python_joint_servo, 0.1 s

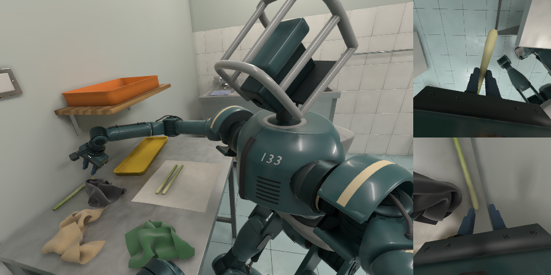R joints 75 63 -65 73 53 -75 -39, 596 -555 890, 45 -38 -81, 60 -54 59, 33. L joints 85 53 -72 114 94 -105 12, 408 219 906, 0 0 -100, -76 -65 0, 15. Torso joints 272. Base. Camera 382 339 1330, -34 -84 -42, -90 42 -10
right.servo_j([1.307, 1.091, -1.126, 1.269, 0.916, -1.310, -0.684])
right.gripper.move(0.033)
left.servo_j([1.491, 0.922, -1.249, 1.996, 1.633, -1.825, 0.207])
left.gripper.move(0.015)
torso.move(0.272)
base.move(0.000, 0.000, 0.000)

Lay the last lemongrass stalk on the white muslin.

right.servo_j([1.321, 1.048, -1.121, 1.170, 0.961, -1.326, -0.750])
left.gripper.move(0.010)
